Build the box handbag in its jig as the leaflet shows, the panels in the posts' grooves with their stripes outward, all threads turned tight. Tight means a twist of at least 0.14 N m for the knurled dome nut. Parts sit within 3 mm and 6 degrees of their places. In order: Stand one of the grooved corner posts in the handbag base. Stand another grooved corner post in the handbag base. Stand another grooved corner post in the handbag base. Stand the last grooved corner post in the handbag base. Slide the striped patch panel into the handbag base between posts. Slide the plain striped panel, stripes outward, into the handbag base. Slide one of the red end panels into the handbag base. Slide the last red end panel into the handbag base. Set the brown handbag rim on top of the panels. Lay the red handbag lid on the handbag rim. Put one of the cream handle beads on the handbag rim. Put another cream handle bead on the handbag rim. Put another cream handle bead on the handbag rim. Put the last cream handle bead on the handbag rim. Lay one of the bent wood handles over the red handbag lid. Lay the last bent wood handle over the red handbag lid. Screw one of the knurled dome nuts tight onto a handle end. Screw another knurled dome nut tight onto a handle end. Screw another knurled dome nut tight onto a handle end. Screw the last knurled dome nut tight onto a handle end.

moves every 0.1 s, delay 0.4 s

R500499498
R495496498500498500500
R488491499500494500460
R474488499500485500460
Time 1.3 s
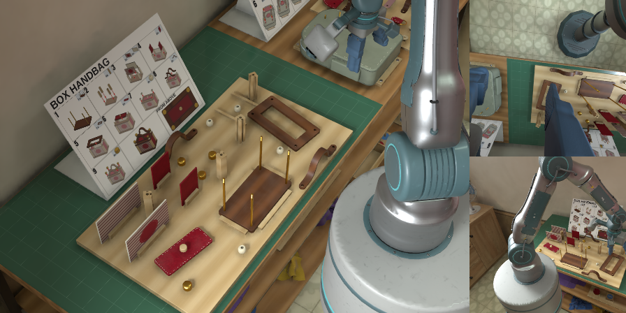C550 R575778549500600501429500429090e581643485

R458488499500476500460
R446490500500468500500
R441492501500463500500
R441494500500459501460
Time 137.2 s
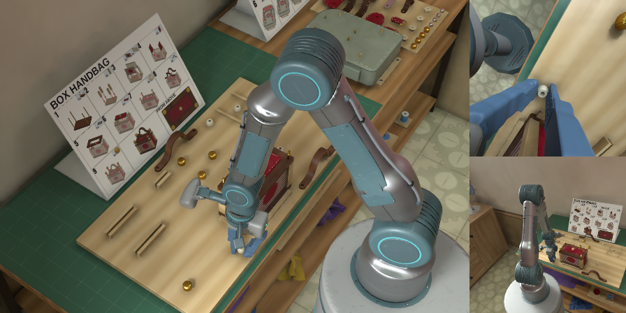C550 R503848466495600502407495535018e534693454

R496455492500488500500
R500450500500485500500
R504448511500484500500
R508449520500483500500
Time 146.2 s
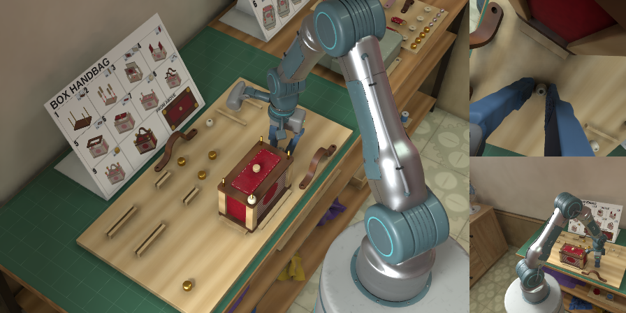C550 R531848544495600502406494535025e557703496

hold
hold
hold
hold
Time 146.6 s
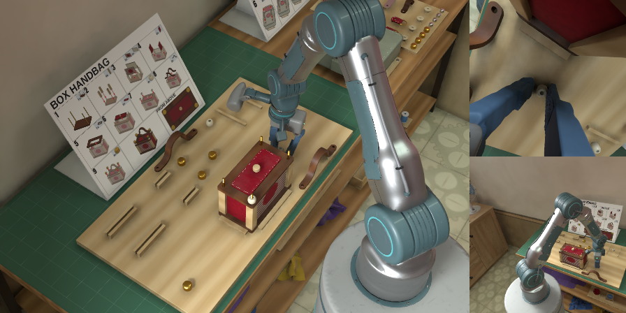C550 R531848544495600502406494535019e557703496

R500489499
R499477498500499500500
R498462496501498500500
R496454493500496500500
R494448490500495500500
R491448487500494499500
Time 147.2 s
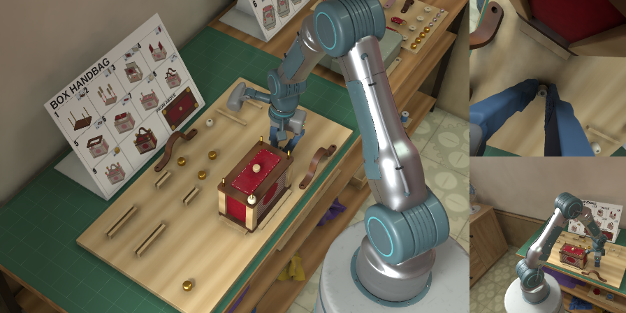C550 R531846544495600502406494535018e558701494

R487450483500494499500
R484453479499495500500
R482458475499495500500
R481463474499496500500
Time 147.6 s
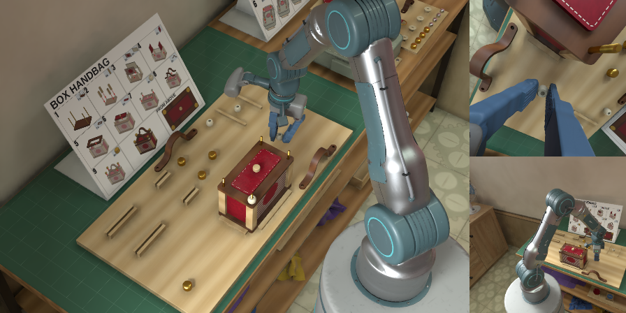C550 R529828541495600503405494530018e562691481

R482475475499496500500
R485487480
R491500487
R496507493
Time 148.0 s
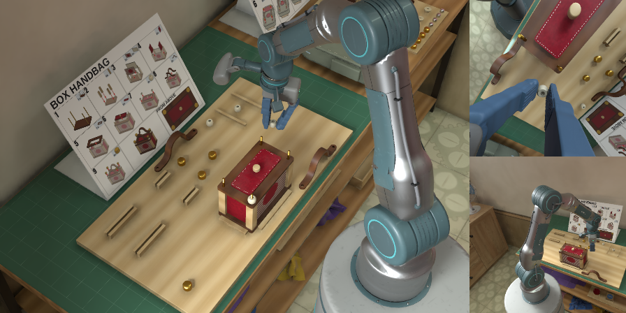C550 R522810533495600502403495522018e565684468

R499511497
R500510499
R501508500
R501505499
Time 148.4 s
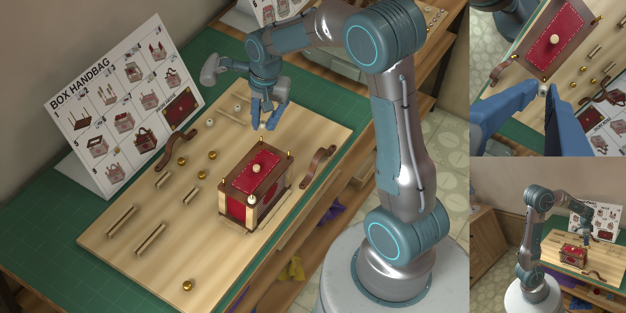C550 R517806526495600501402495520018e564684465

R501503499
R500501499501499500500
hold
hold
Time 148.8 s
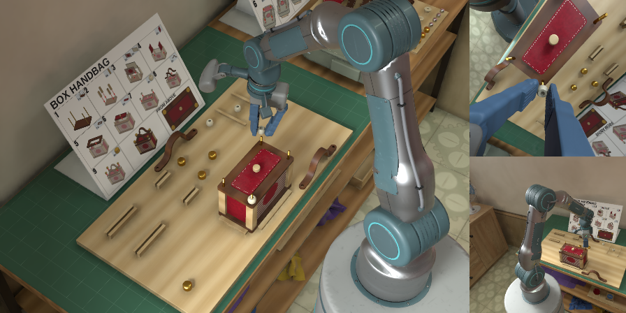C550 R517810526495600501402495520018e563684467

R501499499
hold
hold
R501501499501501502500
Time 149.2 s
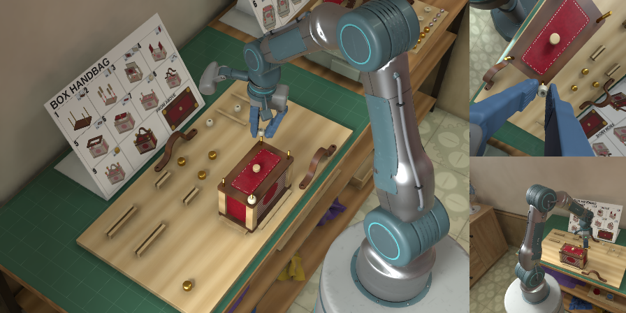C550 R517811526495600502402495519018e563685467

R501503499502501503500
R501504499
R500503500501500502500
R500503500
R501503499
hold
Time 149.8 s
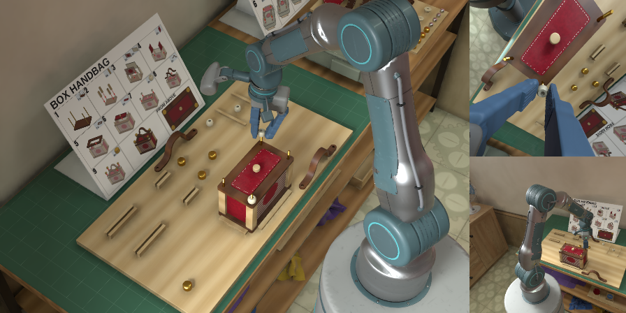C550 R517812526493600503402492520018e563684466

hold
hold
R500505499
R500512499
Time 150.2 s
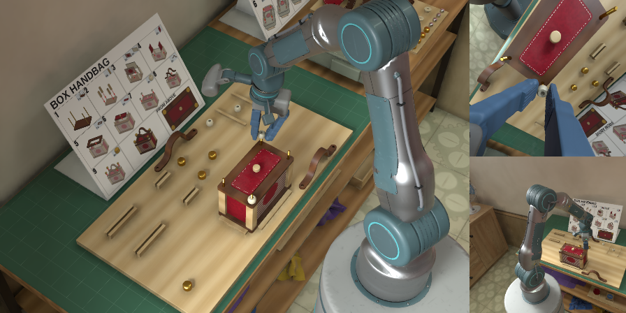C550 R517814526491600504402491520018e563685467

R501515499
R501512499
R501507499
R500505499
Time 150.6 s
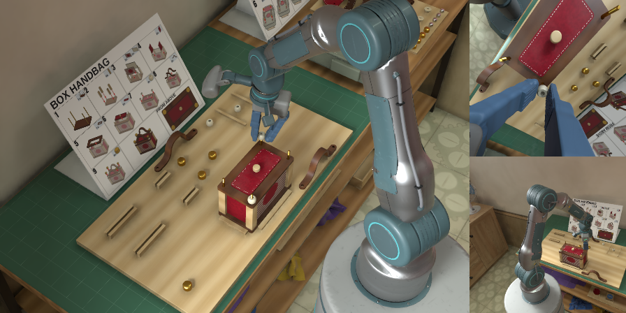C550 R517816526491600504402491520018e562685468

hold
hold
hold
R501499499500500500510
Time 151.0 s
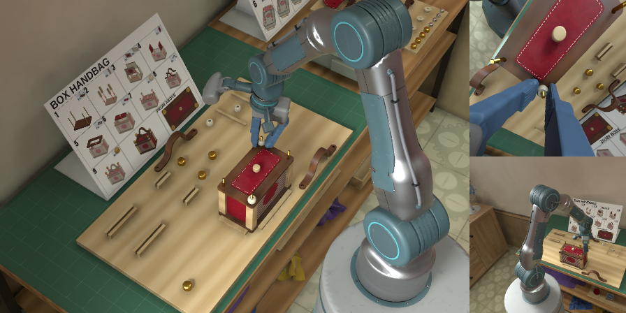C550 R517820526491600504402491520018e560687471

R501499499500500500508
hold
hold
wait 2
R499494499
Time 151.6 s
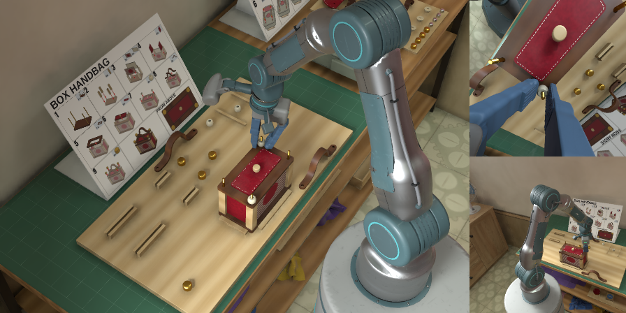C550 R517820526491600504402491520022e560687471

R498489499
R498482500
R499479500500499500500
R497477503500494500500
R493479508500488500510
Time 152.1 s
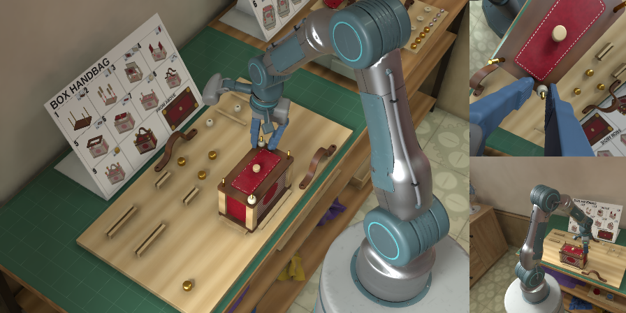C550 R516819526491600503402491520026e561686470

R484482519500479499500
R476487529500470499500
R471495536500462499500
R469501538500457500500
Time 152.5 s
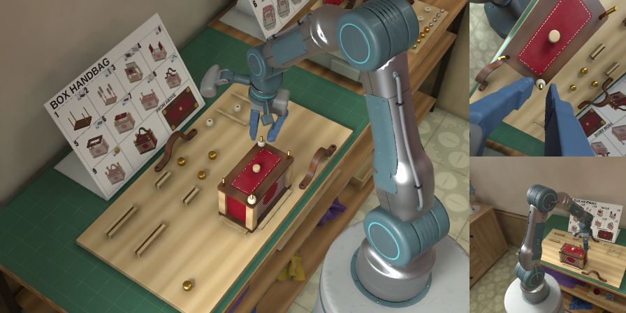C550 R515811527491600503401491515026e563685467

R470508536500455500500
R472512534500454500500
R474518532501454499500
R475523531501455500500
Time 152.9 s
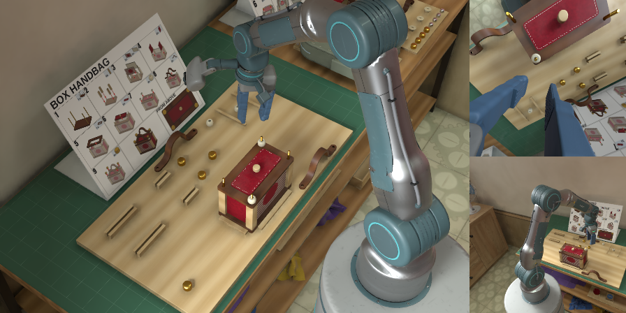C550 R506808539492600500405493471036e556691477

R477531528501455500500
R480536526501455500500
R485541520502459500500
R490542514502465500500
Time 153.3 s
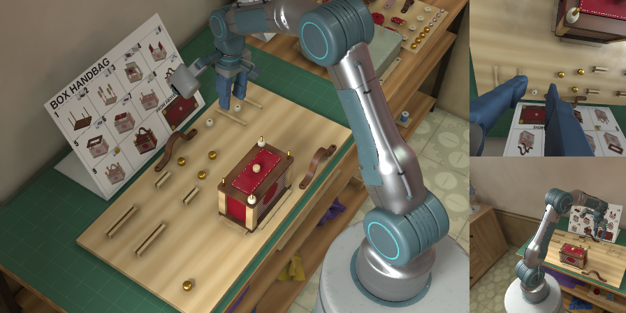C550 R495813554496600495441494420036e545704491

R495535506501475500500
R498523502501485500500
R500512500501493501500
R501505499
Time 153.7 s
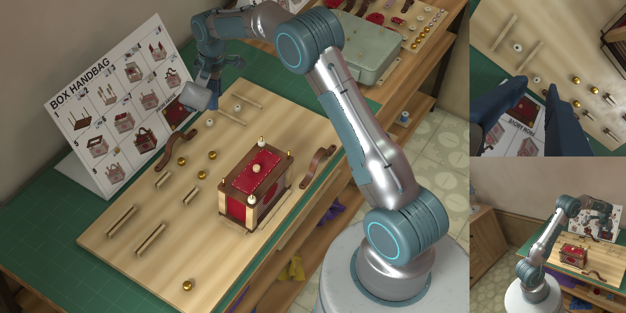C550 R487829564499600495496494400036e537720501

hold
R500499499
hold
hold
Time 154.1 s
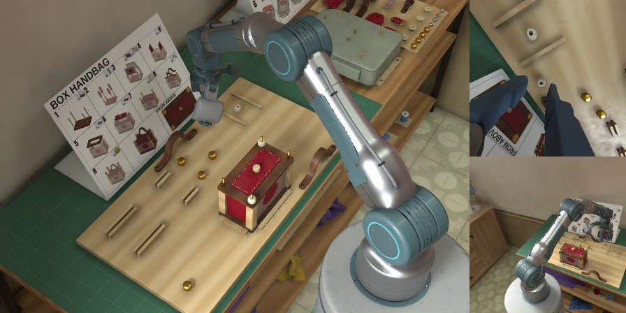C550 R486838565500600495517495402036e535724503

hold
R501507499500500500489
R501515499501500499500
R501520500
R500517500
R500512501
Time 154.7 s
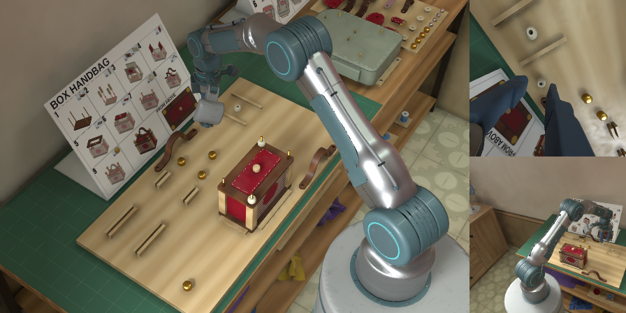C550 R486839565500600495516495401036e535724503

R500507501
R500503500
hold
hold
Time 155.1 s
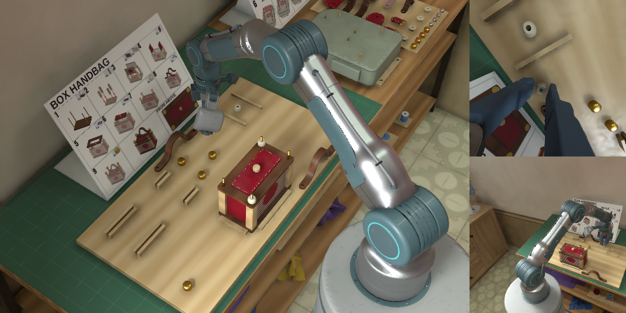C550 R486847565501600496516496401025e533728505

R501498499500500500475
hold
hold
R500499499
hold
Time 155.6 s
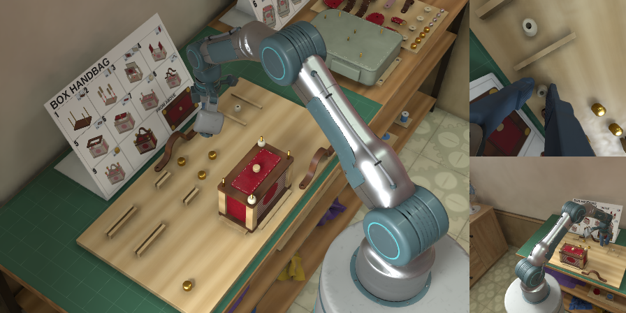C550 R486848566501600496516496401025e533729505

hold
hold
hold
R501488499
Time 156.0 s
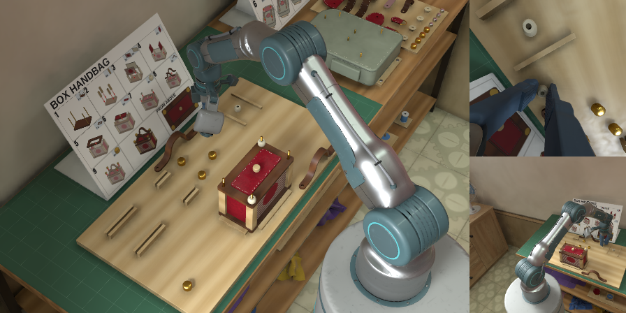C550 R486848566501600496516496401018e533729505

R502476498
R505461494500501500500
R510455488
R517452481500501500500
R524455475500501500500
R529460469499502500500
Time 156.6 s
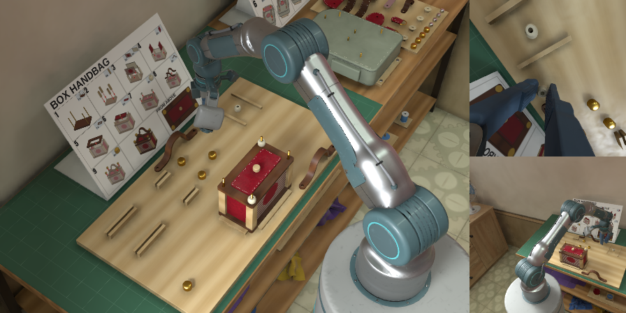C550 R487840565501600496516496401018e535724503

R532465466499502499500
R533471464499502499500
R535474462
R536477461499502499500
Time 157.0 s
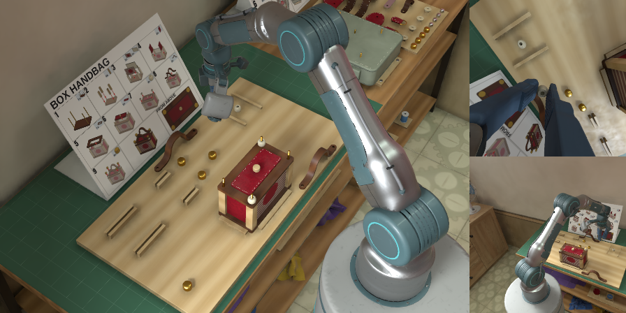C550 R495822556500600497514497401018e543707493

R537479460
R537482460499502499500
R538485459
R538488458499502500500
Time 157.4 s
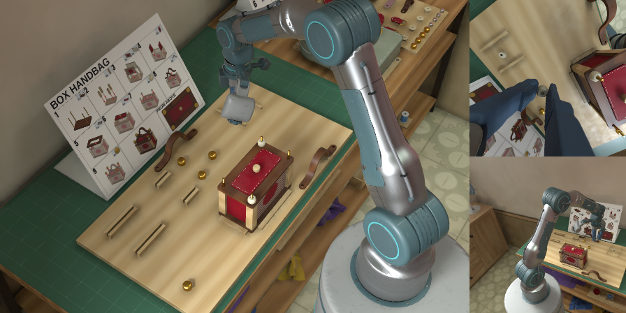C550 R509812541500600497512497401018e554693480

R538490459
R535494462
R529498468499501499500
R520504478
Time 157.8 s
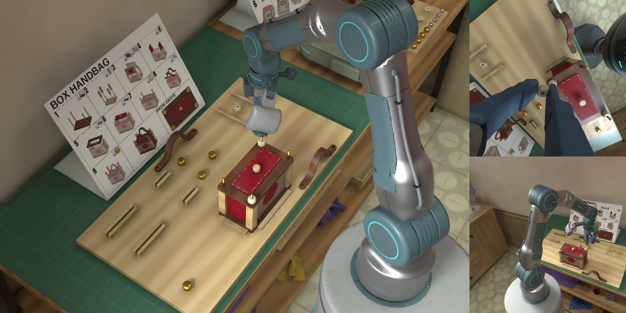C550 R523806525500600497509497400018e566683465

R511508488
R505511495
R502510498
R501508499
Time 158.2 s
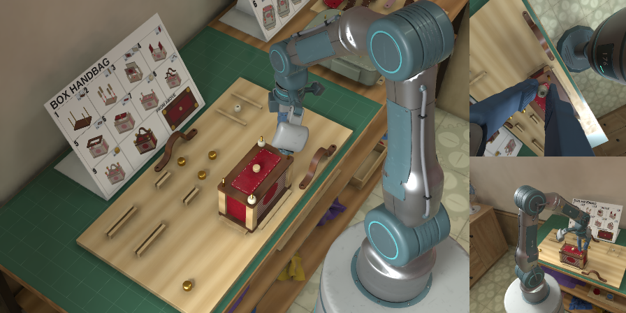C550 R535805512500600496508496400018e574679454

R500506499
R500504499
R500502499
hold
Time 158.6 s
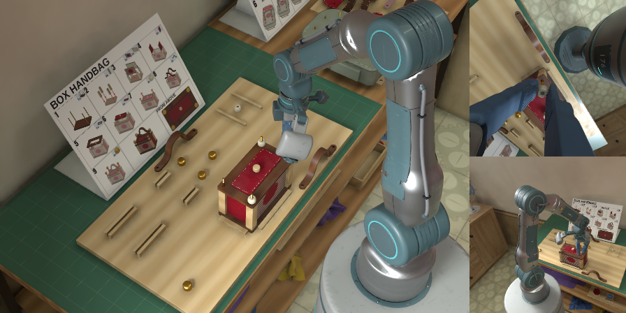C550 R536809511501600495508495400018e572680456

hold
hold
hold
hold
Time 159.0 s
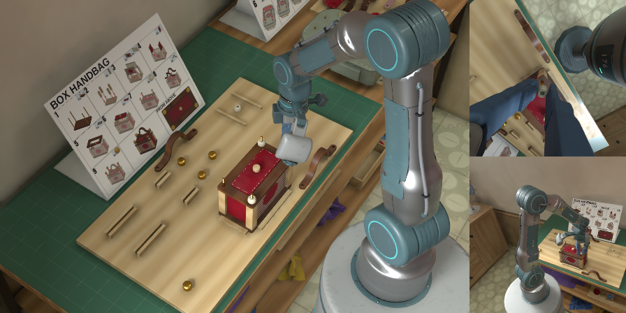C550 R536811511501600495508495400018e572680457

R501501499499500500500
R500503499497500501500
R500504500496500501500
R501503500
R501503498499500500500
R501503498
hold
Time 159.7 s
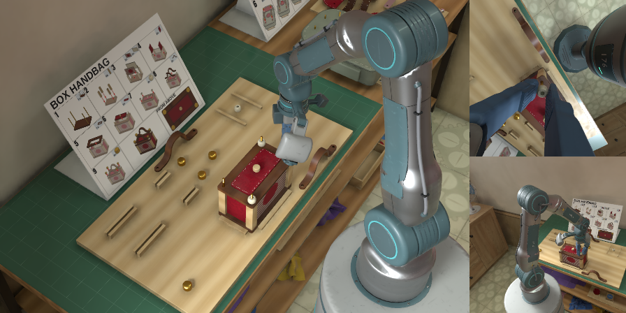C550 R536812512500600492508492401018e571681459

hold
hold
R500506499
R500512499
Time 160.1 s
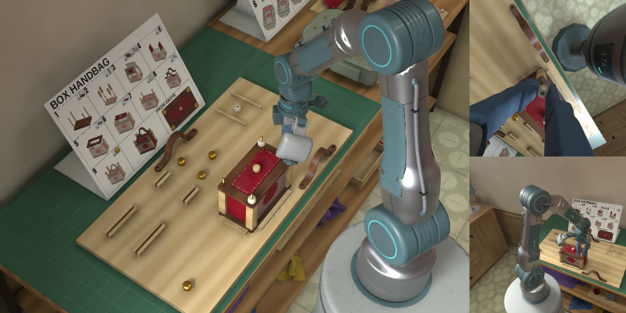C550 R536814511500600491508491401018e570681461

R500515499
R501511499
R501508499
R501505499
R500503499
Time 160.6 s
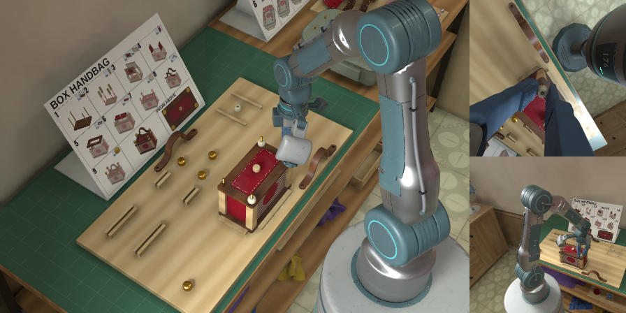C550 R536817511500600491508491401018e569682464

hold
hold
R500500499500500500510
R500500499500500500508
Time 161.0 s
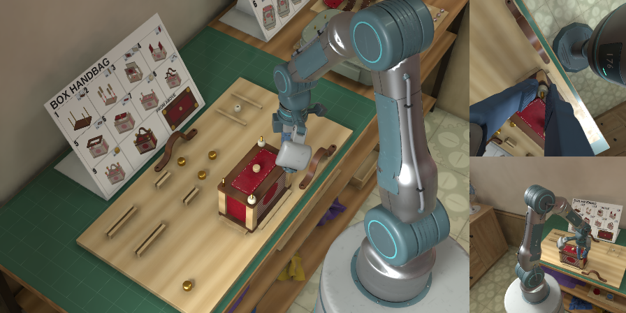C550 R536820511500600491508491401018e568683465

hold
hold
hold
hold
hold
